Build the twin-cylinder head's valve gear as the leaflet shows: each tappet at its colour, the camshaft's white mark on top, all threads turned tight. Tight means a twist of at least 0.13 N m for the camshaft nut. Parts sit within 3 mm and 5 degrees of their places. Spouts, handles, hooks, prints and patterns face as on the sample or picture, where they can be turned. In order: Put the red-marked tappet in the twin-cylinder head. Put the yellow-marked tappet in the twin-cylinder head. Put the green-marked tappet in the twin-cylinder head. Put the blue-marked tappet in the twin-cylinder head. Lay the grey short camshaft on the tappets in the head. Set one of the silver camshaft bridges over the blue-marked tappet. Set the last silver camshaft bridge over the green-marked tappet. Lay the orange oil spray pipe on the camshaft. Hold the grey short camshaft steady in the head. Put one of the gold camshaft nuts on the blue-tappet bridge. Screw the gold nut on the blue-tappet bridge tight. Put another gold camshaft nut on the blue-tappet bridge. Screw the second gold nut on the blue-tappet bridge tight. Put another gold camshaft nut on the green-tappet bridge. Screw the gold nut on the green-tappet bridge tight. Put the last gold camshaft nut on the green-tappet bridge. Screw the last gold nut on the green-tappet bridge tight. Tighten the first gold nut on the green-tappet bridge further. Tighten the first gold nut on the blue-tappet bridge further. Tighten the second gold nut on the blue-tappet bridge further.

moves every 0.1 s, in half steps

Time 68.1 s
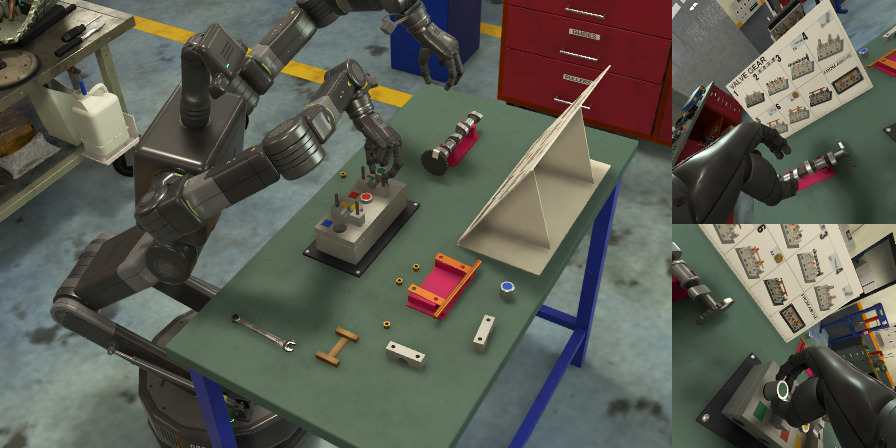C542 R499790621485596476587501450022t515528624i524565625m506564625r490542556l478542551e457735571 L536764669500600500411500546035t514478624i524429625m507428625r490460566l479461560e466744736

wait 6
R496498498
hold
hold
R498496498
hold
hold
hold
hold
R496498498
R496500498498500500500
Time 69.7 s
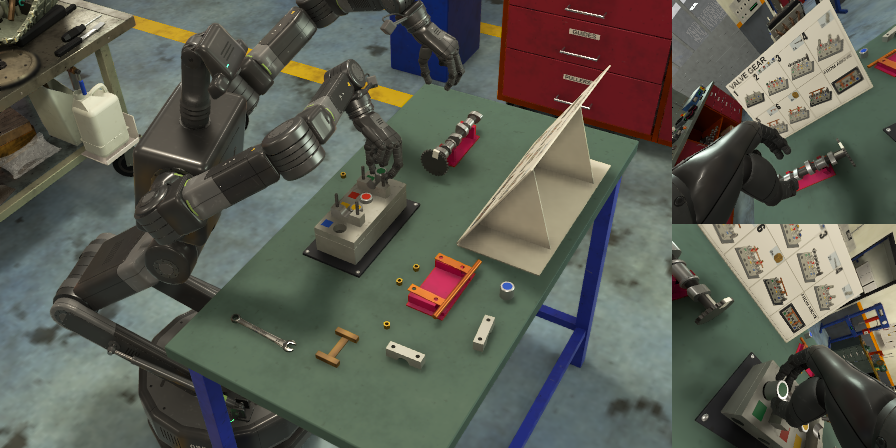C542 R499790621485596476587501450022t515528624i524565625m506564625r490542556l478542551e457735571 L536764669500600500411500546035t514478624i524429625m507428625r490460566l479461560e466744736

R498502498t502512497r500501500
R498502500
R498504498
R496504498
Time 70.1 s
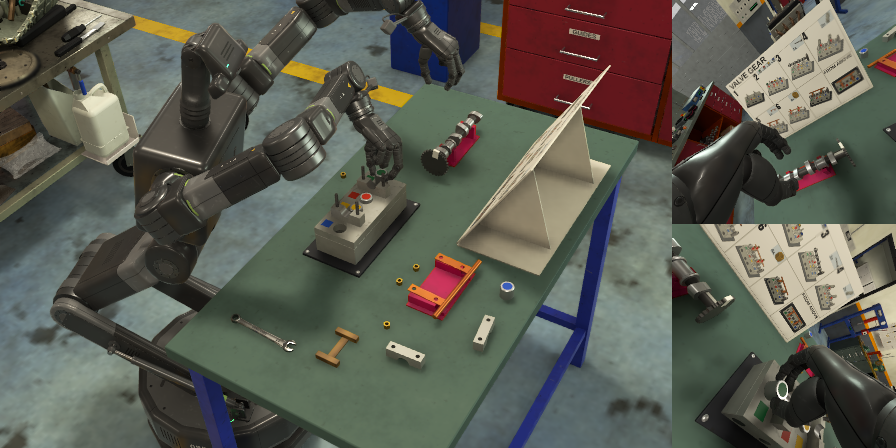C542 R499792621485596475587500450022t516528624i524565625m506564625r490543556l478542551e457735572 L536764669500600500411500546035t514478624i524429625m507428625r490460566l479461560e466744736

R496506498
R498506500
R498506500
R498504500
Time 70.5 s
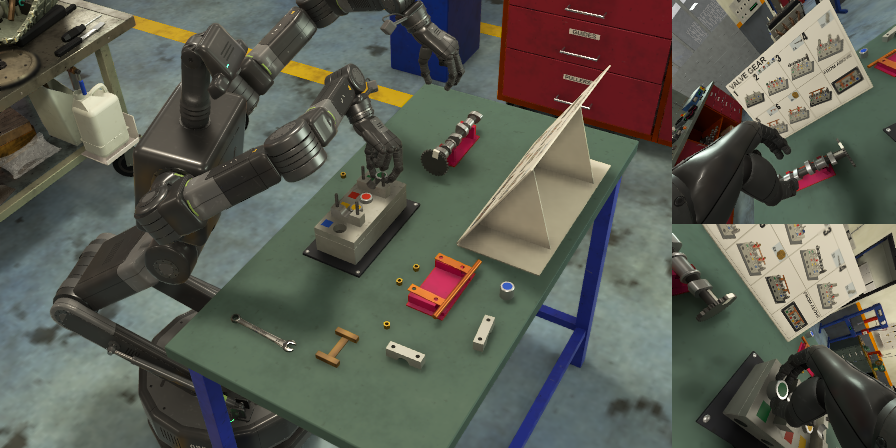C542 R499793621485596475587500450022t516528624i524565625m506564625r490543556l478542551e457736572 L536764669500600500411500546035t514478624i524429625m507428625r490460566l479461560e466744736

R496504500
R496504500
R498502500
R498502500
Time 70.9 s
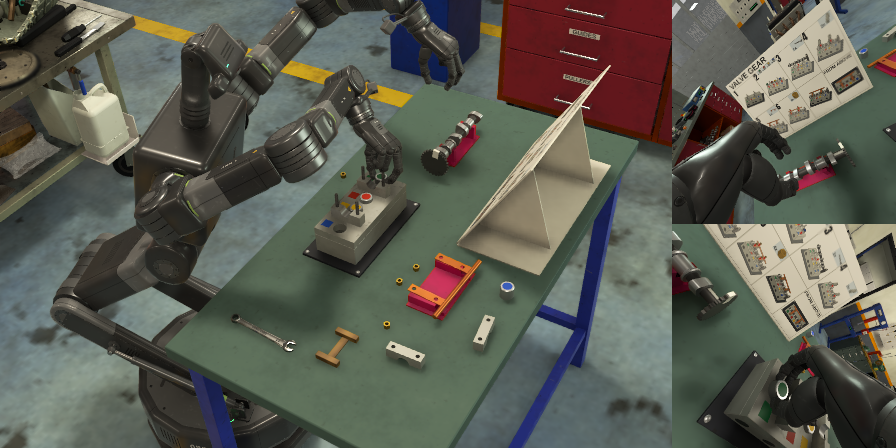C542 R499794621486596475587500450022t516528624i523565625m506564625r490543556l478542551e458736571 L536764669500600500411500546035t514478624i524429625m507428625r490460566l479461560e466744736

hold
hold
R498500500t500506499i500496499m500497499
Rt500501500i500500501m500499500
R498498500t500499500i500501500m500501500
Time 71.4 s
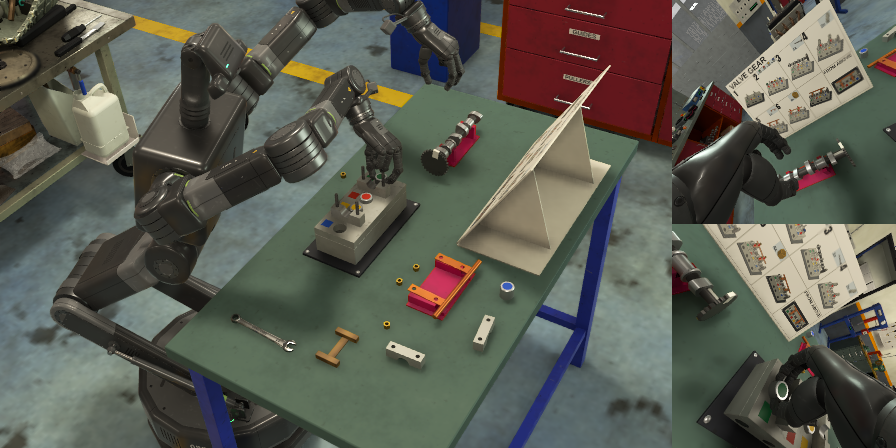C542 R499794621486596475587500450023t516526624i523565626m506564625r490543556l478542551e458736572 L536764669500600500411500546035t514478624i524429625m507428625r490460566l479461560e466744736

R496496500t500499500i500502500m500502500
R496490498t500498500i500503500m500503500
R498478496t500498500i500503500m500503500
R501454490t500494500i500508500m500509500r500499502l500500502
